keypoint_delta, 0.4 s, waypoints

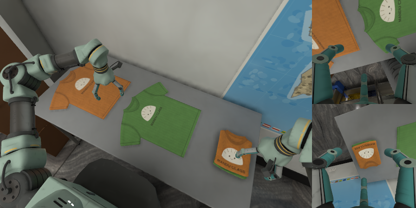R 394 608 148, 0 100 0, -33 0 94, 111, tips 0 -66 147, 54 31 147, -54 31 147. L -214 644 481, 0 100 0, 97 0 -25, 110, tips 0 65 147, 54 -31 147, -54 -31 147. Base. Camera 888, 2 85 53, 100 -3 0

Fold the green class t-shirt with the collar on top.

R451524537505501538493500466t500512500i484490500m516490500 L512537497477499526527501474t500489500i484509500m516509500 B500500500
